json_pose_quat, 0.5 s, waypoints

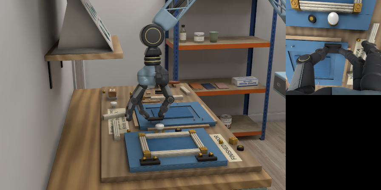R 699 129 77, -2 12 -99, 99 11 -1, 31, tips 0 -27 176, 30 94 176, 0 27 179, -30 95 176. Base. Camera 743 1292 507, 0 -95 -30, -100 1 -1
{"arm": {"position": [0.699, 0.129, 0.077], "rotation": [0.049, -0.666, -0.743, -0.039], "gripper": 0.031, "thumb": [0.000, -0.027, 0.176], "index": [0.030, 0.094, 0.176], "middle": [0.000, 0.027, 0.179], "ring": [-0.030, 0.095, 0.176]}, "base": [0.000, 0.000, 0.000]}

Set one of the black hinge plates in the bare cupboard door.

{"arm": {"position": [0.697, 0.129, 0.067], "rotation": [0.049, -0.667, -0.743, -0.039], "gripper": 0.016, "thumb": [0.000, -0.005, 0.168], "middle": [0.000, -0.005, 0.166], "ring": [-0.030, 0.095, 0.177]}}
